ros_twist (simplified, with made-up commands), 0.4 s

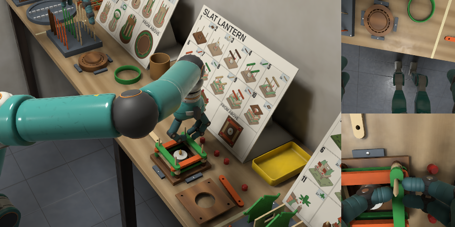R 544 -351 51, 0 0 -100, 99 -12 0, 10, tips 0 -15 129, 12 13 131, -12 12 130. L 509 129 263, 0 0 -100, 0 -100 0, 126, tips 0 75 145, 12 -74 147, -12 -74 147. Base. Camera -110 -1078 953, 49 60 -64, 77 -63 0

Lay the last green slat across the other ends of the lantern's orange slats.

right_twist: {linear: {x: 0.000, y: 0.000, z: 0.001}, angular: {x: 0.00, y: 0.00, z: 0.00}}
right_gripper: {position: 0.016}
right_thumb: {thumb_x: 0.000, thumb_y: -0.019, thumb_z: 0.005}
right_index: {index_x: 0.000, index_y: 0.016, index_z: 0.003}
right_middle: {middle_x: 0.000, middle_y: 0.015, middle_z: 0.003}
left_twist: {linear: {x: 0.000, y: 0.000, z: 0.000}, angular: {x: 0.00, y: 0.00, z: 0.00}}
left_gripper: {position: 0.126}
left_thumb: {thumb_x: 0.000, thumb_y: 0.000, thumb_z: 0.000}
left_index: {index_x: 0.000, index_y: 0.000, index_z: 0.000}
left_middle: {middle_x: 0.000, middle_y: 0.000, middle_z: 0.000}
cmd_vel: {linear: {x: 0.000, y: 0.000}, angular: {z: 0.000}}
